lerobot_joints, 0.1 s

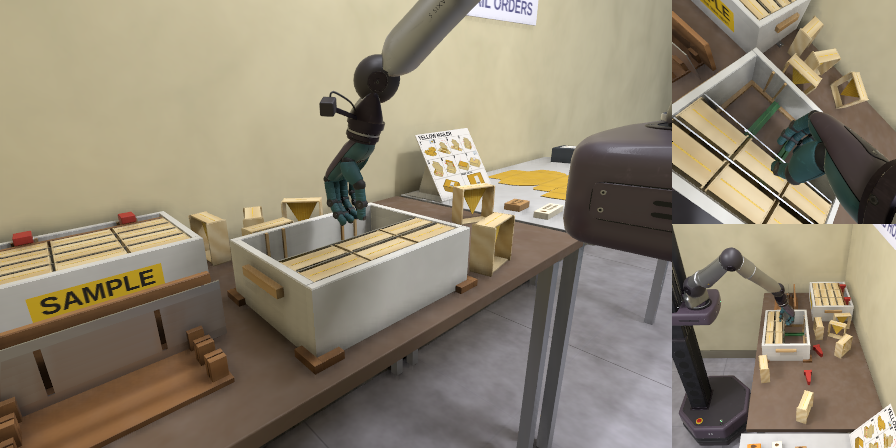R joints 31 54 44 102 117 -30 -138, 532 53 943, -35 3 -94, 93 14 -34, 26, tips 15 26 125, 21 69 127, 4 66 126, -13 64 121, -28 67 109. Torso joints 797. Base. Camera 20 496 1145, 75 -59 -31, -63 -78 -5
{"j1.pos": 30.8, "j2.pos": 54.2, "j3.pos": 44.3, "j4.pos": 102.1, "j5.pos": 117.2, "j6.pos": -30.3, "j7.pos": -137.5, "grip.pos": 27, "thumb_x.pos": 14.9, "thumb_y.pos": 26.4, "thumb_z.pos": 125.2, "index_x.pos": 21.3, "index_y.pos": 68.8, "index_z.pos": 126.8, "middle_x.pos": 3.6, "middle_y.pos": 65.7, "middle_z.pos": 125.8, "ring_x.pos": -12.5, "ring_y.pos": 63.9, "ring_z.pos": 121.3, "little_x.pos": -27.8, "little_y.pos": 66.9, "little_z.pos": 109.1, "t1.pos": 796.6, "forward.pos": 0.0, "left.pos": 0.0, "turn_left.pos": 0.0}

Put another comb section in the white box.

{"j1.pos": 30.8, "j2.pos": 54.2, "j3.pos": 44.3, "j4.pos": 102.0, "j5.pos": 117.2, "j6.pos": -30.3, "j7.pos": -137.5, "grip.pos": 84, "thumb_x.pos": 14.9, "thumb_y.pos": -6.6, "thumb_z.pos": 124.2, "index_x.pos": 23.3, "index_y.pos": 99.8, "index_z.pos": 125.8, "middle_x.pos": 5.6, "middle_y.pos": 93.7, "middle_z.pos": 127.8, "ring_x.pos": -10.5, "ring_y.pos": 37.9, "ring_z.pos": 85.3, "little_x.pos": -20.8, "little_y.pos": 40.9, "little_z.pos": 88.2, "t1.pos": 796.6, "forward.pos": 0.1, "left.pos": -0.1, "turn_left.pos": 0.0}
